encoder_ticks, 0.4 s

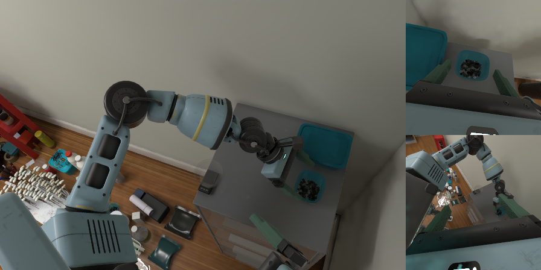R joints 126 -4 -28 88 -82 103 -20, 358 84 1348, -9 74 -67, 87 38 30, 110. L joints -35 129 41 95 -40 22 -42, 621 259 949, 47 -54 -70, -75 -66 1, 97. Torso joints 407. Camera 362 20 1767, 7 52 -85, 92 -36 -15
3476,2003,1730,3046,1111,3222,1821,110,1650,3521,2511,3129,1588,2296,1574,97,407

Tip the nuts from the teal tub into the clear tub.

3476,2003,1730,3046,1111,3222,1821,110,1583,3567,2535,3089,1598,2259,1566,90,407
